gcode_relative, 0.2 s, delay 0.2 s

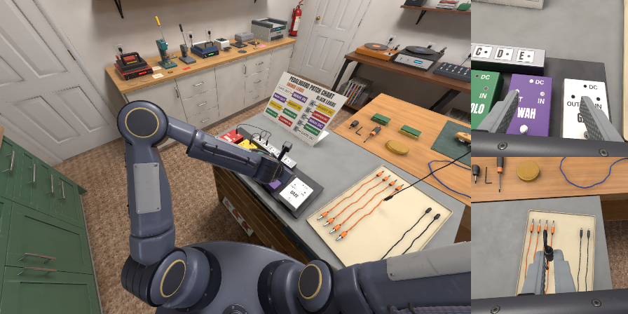R 413 -620 404, 38 -35 -85, -67 -74 0, 10. L 439 -144 165, 53 -46 -71, -66 -75 -1, 75. Base. Camera 49 8 687, 64 8 -77, 12 -99 0

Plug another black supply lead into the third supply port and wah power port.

T1 G91 G1 X-4.0 Y49.7 Z2.6 A3.1 B3.4 C0.1 S0.0
T2 G91 G1 X-23.4 Y-36.7 Z-2.2 A0.0 B0.0 C-1.1 S75.4
